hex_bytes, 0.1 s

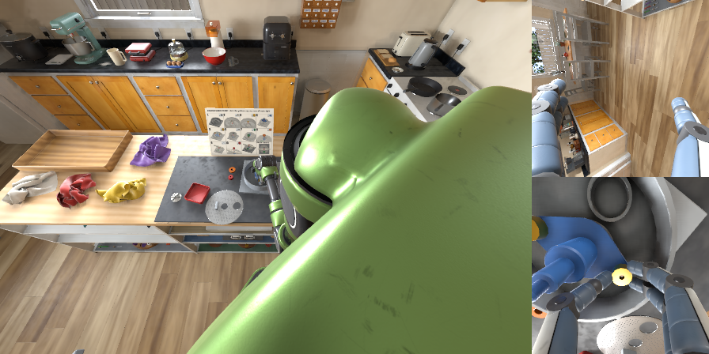R -33 850 562, 0 100 0, 52 0 -85, 18, tips 0 -18 146, 12 17 147, -12 17 147. L -545 656 -179, -82 57 9, 57 82 -6, 126, tips 0 75 145, 12 -74 147, -12 -74 147. Base. Head -54 56. Camera 922, 0 83 56, 100 0 0

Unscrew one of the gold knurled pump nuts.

8038027FB8018006F2FA98008207F48007E67F08007E37F1800800800800800800000800800800800800800800800800800800800800800
